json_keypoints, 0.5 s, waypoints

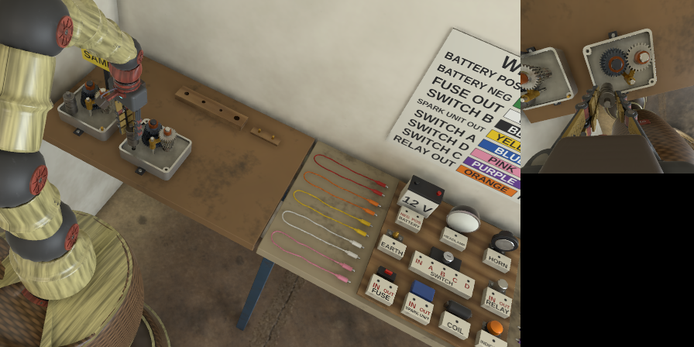R 442 133 120, 0 -1 -100, -14 -99 1, 31. Base. Camera -192 -467 1169, 56 18 -81, 50 -85 16
{"arm": {"points": [442.7, 133.5, 239.7, 446.0, 158.2, 119.5, 439.0, 107.5, 119.8]}, "base": [0.0, 0.0, 0.000]}

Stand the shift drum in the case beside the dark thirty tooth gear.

{"arm": {"points": [446.0, 133.0, 236.0, 444.1, 142.6, 116.0, 441.4, 122.7, 116.1]}, "base": [0.1, 0.0, 0.000]}
